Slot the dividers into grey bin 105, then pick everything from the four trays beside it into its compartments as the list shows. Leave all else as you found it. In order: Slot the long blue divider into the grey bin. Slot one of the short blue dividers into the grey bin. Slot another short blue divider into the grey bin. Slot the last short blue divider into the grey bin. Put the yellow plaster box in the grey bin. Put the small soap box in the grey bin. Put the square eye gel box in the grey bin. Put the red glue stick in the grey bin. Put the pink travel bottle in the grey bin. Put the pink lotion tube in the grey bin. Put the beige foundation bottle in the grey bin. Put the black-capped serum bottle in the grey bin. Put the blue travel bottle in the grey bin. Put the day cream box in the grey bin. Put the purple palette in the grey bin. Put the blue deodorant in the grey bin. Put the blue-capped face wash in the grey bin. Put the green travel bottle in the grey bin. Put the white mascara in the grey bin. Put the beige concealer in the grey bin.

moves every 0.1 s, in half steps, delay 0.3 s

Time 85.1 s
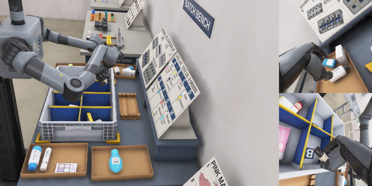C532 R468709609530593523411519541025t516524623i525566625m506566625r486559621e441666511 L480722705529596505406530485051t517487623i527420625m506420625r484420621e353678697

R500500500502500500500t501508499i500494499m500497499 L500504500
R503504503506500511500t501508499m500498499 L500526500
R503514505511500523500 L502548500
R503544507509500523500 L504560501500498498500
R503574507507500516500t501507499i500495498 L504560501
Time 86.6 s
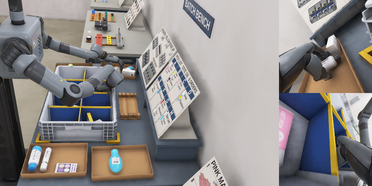C532 R468740611516594530409502542026t516524624i525566625m506566625r486559621e436678517 L481739705529595505406530485050t517487623i527420625m506420625r484420621e356686691

Rt501510498i500494498 Lt500497500i500503500m500503500r500503500
Rt500503500i500498500m500499500 Lt500492500i499508500m500509500r501508500
R500500500t500499500i500501500m500501500 Lt500496500i500505500m500505500r501506500
R500498500t500498500r500502500 Lt500492499i500504499m500502499r501506500
R500494500t500498500i500502500m500502500r500503500 L500500500t501482496i499509498m500504498r500505500
R500476500t500498500i500503500m500503500r500503500 Lt502472493i499515497m500508498
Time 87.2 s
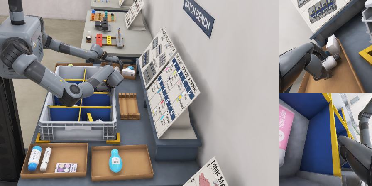C532 R468740610516594530409502542028t516522624i525566625m506566625r486559621e436678517 L481739705529595505406530485039t517481624i526426625m506426625r485426621e356687691

R500454500t501495500i501507500m500508500r499507500 L500496500t502474492i499515496r500505499
R500426500t501491500i501511500m500512500r499515500 L500474500t502474492i499517496m500509498
R500402498t501491500i501512500m500512500r498519500 L500446500t502474492
R500390492500504502500t500495500e519460478 L499412496
R504394480500510502500 L497390487t502475492i499515496m500508498
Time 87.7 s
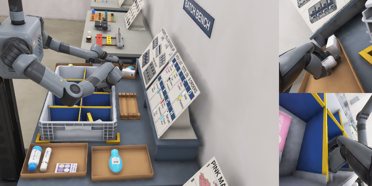C532 R468733610516594530409503542038t516517624i526572625m506572625r486566621e436677516 L481738705529595505406530485032t517476623i526428624m506427624r485428621e356686691

R513422452495526503500 L496386462499504504500t502477493i499513497m500507498
R521456423492542507500 L492398435498506508500t502478494i499512497m500506498
R526482407492550508500 L488428405497508512500t502479495m500506499e510464521
R527496406492552507500 L486458384499510514500t502480495i499511498e520480512
R528502408494554507500 L486482376499510516500t502481495r500503499
